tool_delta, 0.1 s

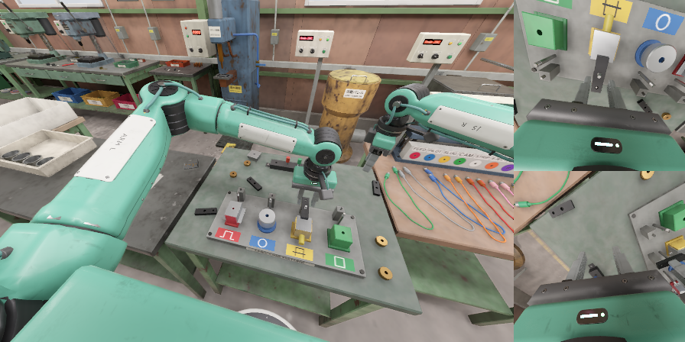R 375 377 437, -1 100 0, -55 -1 -84, 51. L 157 443 330, 0 100 0, -97 0 22, 32. Base. Camera 558, 0 69 73, 100 0 0

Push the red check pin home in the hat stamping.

R500500485501501514500 L470509491500500488500 B500500500
